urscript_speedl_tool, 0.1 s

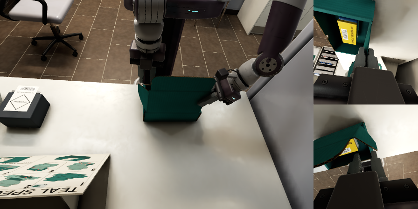R 8 400 373, 3 100 -2, -100 3 8, 24. L 207 456 333, -54 84 -1, 5 2 -100, 8. Base. Camera 607, 8 83 56, 99 -10 0

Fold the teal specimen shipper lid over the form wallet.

speedl(in_tool([0.049, 0.067, -0.023, 0.27, -0.28, 1.27]), a=5) # right
rq_move(177) # right
speedl(in_tool([0.000, 0.000, 0.000, 0.00, 0.00, 0.00]), a=5) # left
rq_move(244) # left
set_base([0.000, 0.000, 0.00])
